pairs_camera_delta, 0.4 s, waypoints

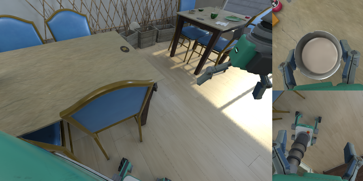R 245 -3 307, 0 66 75, 93 28 -24, 116. L -877 -87 629, -70 45 55, 5 -74 67, 92. Base. Camera 1240, 0 -66 -75

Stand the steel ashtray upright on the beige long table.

R: position x=+1 y=+0 z=+0 rotation rx=+0.0 ry=-0.1 rz=+0.1 | L: position x=-15 y=+34 z=+41 rotation rx=+0.4 ry=-0.1 rz=+0.3 grip=-10 | base forward=+0 left=+0 turn_left=+0.0
